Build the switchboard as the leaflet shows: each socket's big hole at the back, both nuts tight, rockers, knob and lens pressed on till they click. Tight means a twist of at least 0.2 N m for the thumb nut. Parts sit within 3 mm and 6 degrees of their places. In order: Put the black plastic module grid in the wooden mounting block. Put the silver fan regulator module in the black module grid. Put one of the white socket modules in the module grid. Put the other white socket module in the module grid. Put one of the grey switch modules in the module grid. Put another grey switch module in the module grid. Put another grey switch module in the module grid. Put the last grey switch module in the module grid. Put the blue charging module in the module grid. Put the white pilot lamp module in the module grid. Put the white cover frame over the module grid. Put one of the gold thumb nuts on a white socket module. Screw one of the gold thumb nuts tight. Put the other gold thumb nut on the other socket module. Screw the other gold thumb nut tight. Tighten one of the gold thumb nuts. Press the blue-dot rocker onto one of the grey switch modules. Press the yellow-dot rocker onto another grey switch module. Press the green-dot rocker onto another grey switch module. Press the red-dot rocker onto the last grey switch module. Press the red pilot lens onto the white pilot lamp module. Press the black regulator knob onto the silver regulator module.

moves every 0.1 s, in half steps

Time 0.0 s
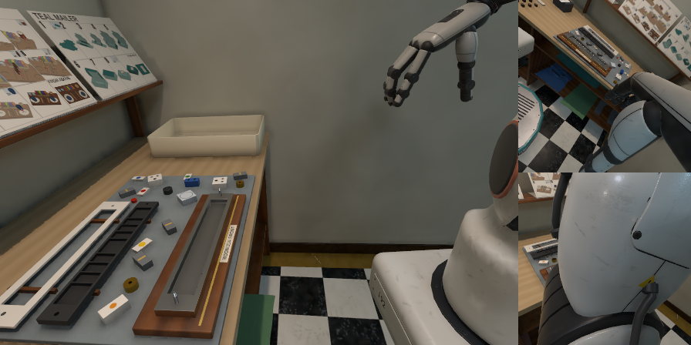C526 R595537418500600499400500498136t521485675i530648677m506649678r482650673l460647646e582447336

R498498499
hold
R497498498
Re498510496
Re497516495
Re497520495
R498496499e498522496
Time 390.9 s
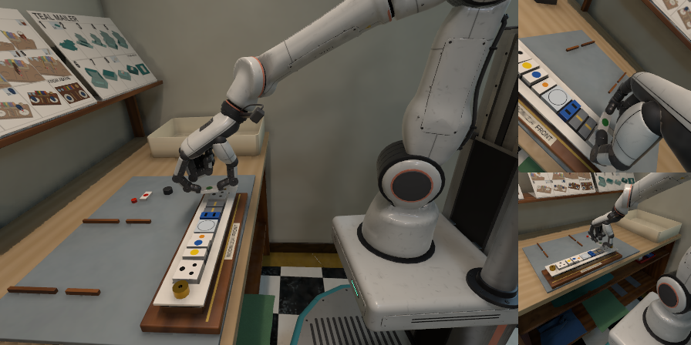C526 R461584400500600499401500484021t524538654i524597656m509563591r486559582l469559574e584481381

R516502480500532500500
R514506483502528501500
R507516488502520501500
R502522494500510500500
R501516498
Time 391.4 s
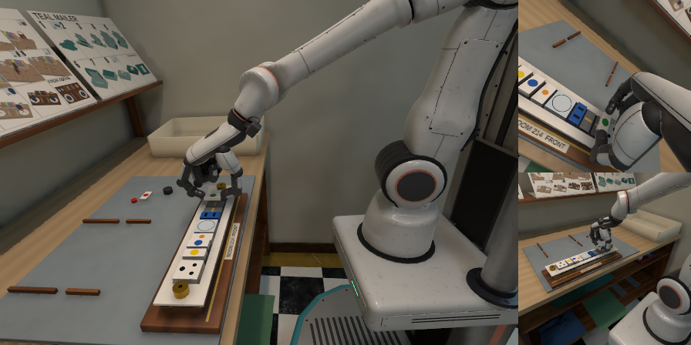C526 R464587396500600500400500507020t524538654i524597656m509563591r486559582l469559574e590483381

hold
hold
hold
R503502500500498500500
R504504498502496501500
R503506500
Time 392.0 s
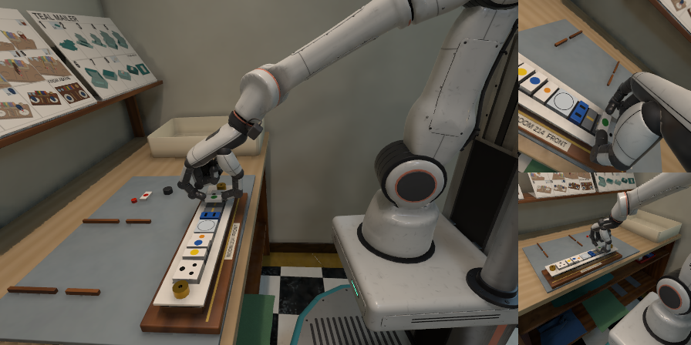C526 R464588396500600500400500505020t524538654i524597656m509563591r486559582l469559574e590483381

R502506501500498500500
R502508501
R500508500
R500508500
R500510500
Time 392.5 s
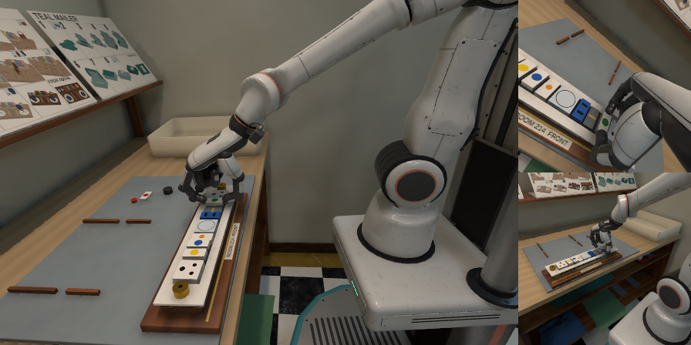C526 R464591396500600500400500504020t524538654i524597656m509563591r486559582l469559574e589482381

R500510500
R502510501
R502508501
hold
R500502500
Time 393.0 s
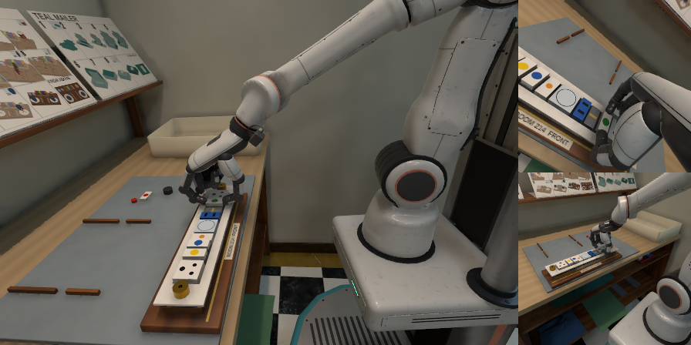C526 R464591396499600500400499504021t525538653i524597656m509563591r486559582l469559574e589482381

R503498500
R502498501
hold
R500500500
hold
R500498500
R500496500
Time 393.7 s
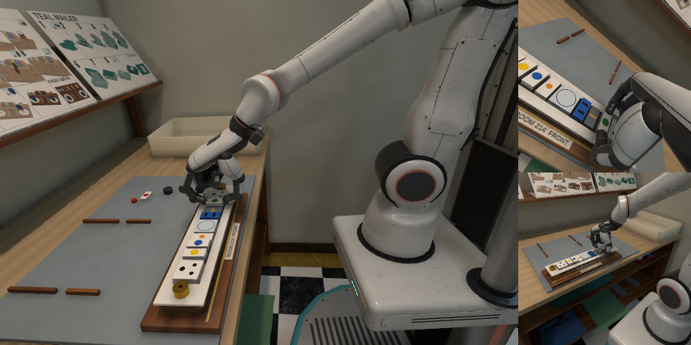C526 R464591396500600500400500504021t525538654i524597656m509563591r486559582l469559574e589482381

R500494500
R500492500
hold
R500496500
hold
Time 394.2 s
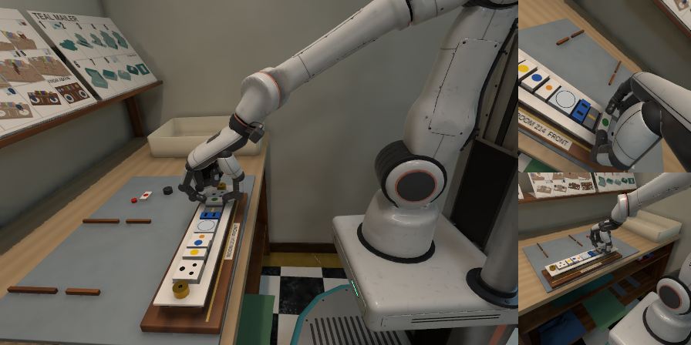C526 R464590396500600500400500504021t525538654i524597656m509563591r486559582l469559574e590482381

hold
hold
R502502501
R502504501
R500506500
R500504500
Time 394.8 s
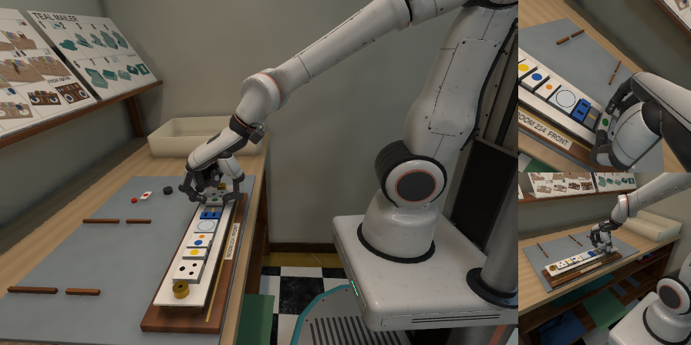C526 R464591396500600500400500504021t525538654i524597656m509563591r486559582l469559574e589482381

hold
R502500501
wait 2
Rt499502500
Rt500501500i500499500
Rt500499500i500501500
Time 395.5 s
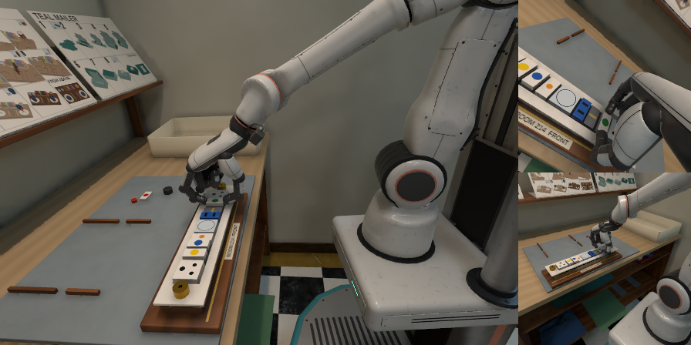C526 R465591396500600500400500504021t524538654i524597656m509563591r486559582l469559574e589482381

Rt500499500
Rt500498500i500502500
Rt500497500i500503500
Rt500497500
Rt500497500m500499505r500499503l500499502
Rm500500508r500500505
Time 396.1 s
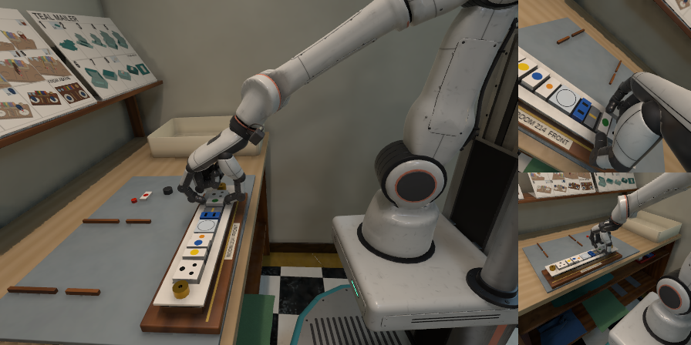C526 R465591396500600500400500504027t524533654i524601656m509562595r486559583l469558575e589482381

Rm500500509r500499505l501496505
R500496500t499499500m500500508l501497505
R499480502r500500503l501498504
R495466503500504500500m500500503r500500503
R481468511500516500500r500500503l501500503
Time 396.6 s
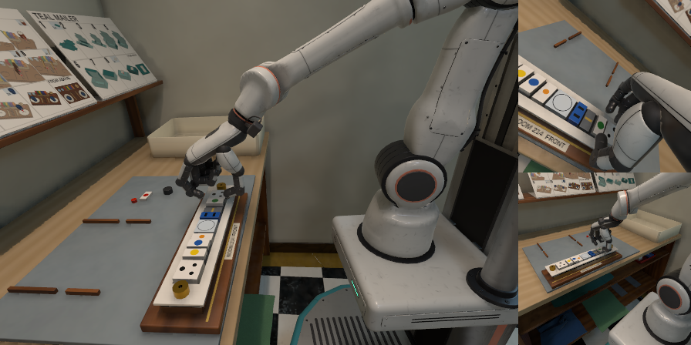C526 R464587396499600500400499506028t523532654i524601656m509562604r486558589l470555581e591483381

R467478520500526500500r500500503
R457490525500532500500r500500503
R456496527500534500500r500499502l500501502
R457500525501534498500r500499502
R455500525503536500500
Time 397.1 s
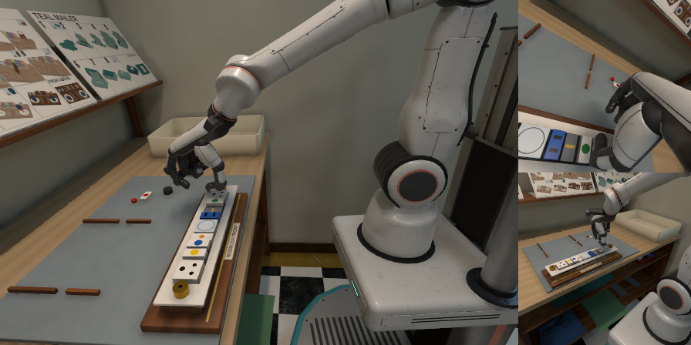C526 R452584403501600499407501538028t523532654i524601656m509562605r486557594l470555585e581481384

R455500525502536501500
R456500527502536501500
R456500527503536502500
R453500527503536502500
R453500527503536500500
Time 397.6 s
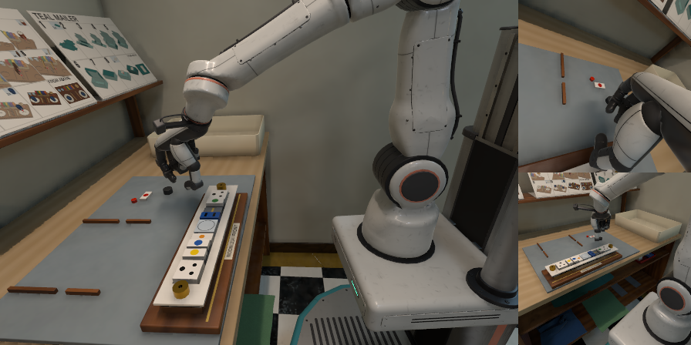C526 R441584409499600500423500564028t523532654i524601656m509562605r486557594l470555585e565481385

R457500525501534498500
R457500525502534501500
R457500525502534501500
R457500525503534500500
R457500525501534498500
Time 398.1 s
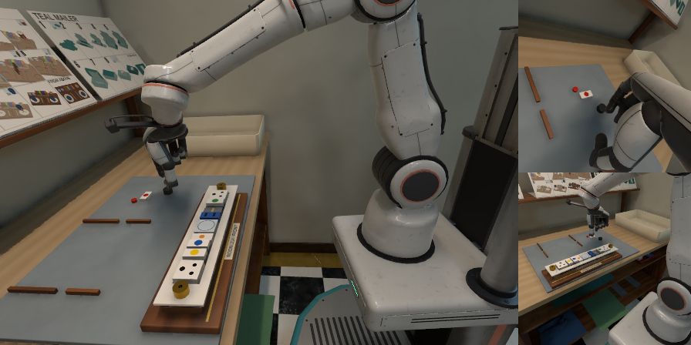C526 R427584417500600500451500587028t523532654i524601656m509562605r486557594l470555585e547484386

R457500525500534500500
R456500527502536501500
R456500527502536501500
R457500525501534498500
R456500527501534498500
